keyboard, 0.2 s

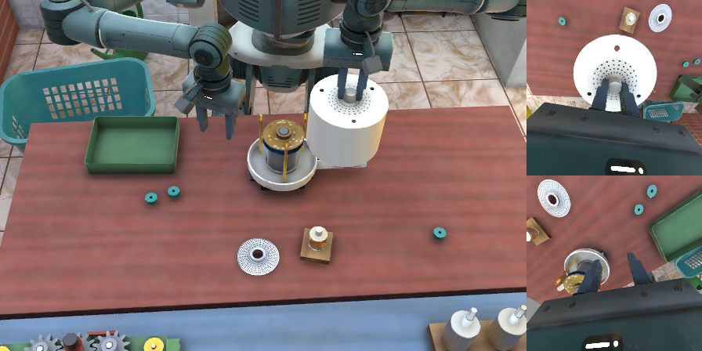R -83 861 809, 0 100 0, -93 0 37, 47. L 165 731 780, 0 100 0, -99 0 12, 21. Base. Camera 1053, 1 78 62, 100 -1 0

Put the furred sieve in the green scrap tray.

R> d38 r14 w10 q5 L> d28 f26 s16 x6
